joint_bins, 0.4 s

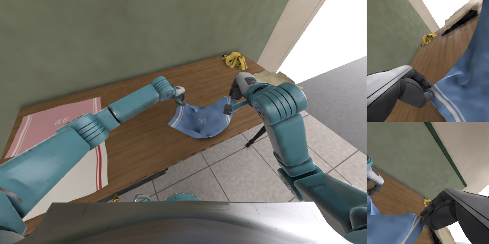R joints 31 24 -25 139 -1 -98 36, 486 -189 1051, 42 -3 -91, 91 -6 42, 0, tips 15 38 124, 22 49 125, 4 46 124. L joints 61 13 -65 75 31 -58 35, 606 18 877, 7 -3 -100, -92 39 -8, 0, tips 18 -45 121, 23 -57 126, 6 -52 124. Torso joints 324. Base. Head 0 55. Camera 134 0 1369, 57 0 -82, 0 -100 0

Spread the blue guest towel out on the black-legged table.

129 128 128 127 129 128 128 0 128 128 128 128 128 128 128 128 128 123 146 133 168 113 111 148 0 128 128 128 128 128 128 128 128 128 128 128 128 128 128 128
